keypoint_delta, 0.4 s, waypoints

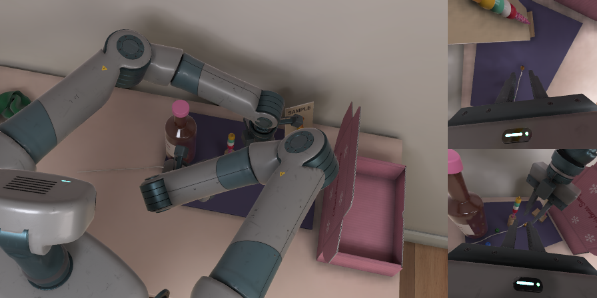R 74 1251 635, 56 59 59, 80 -18 -57, 25. L 168 1317 683, -1 100 0, 29 0 -96, 36. Base. Camera 1411, 6 88 48, 100 -7 0

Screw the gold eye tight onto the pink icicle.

R488529514510478511504494501 L499532501502500500501500500 B500500500
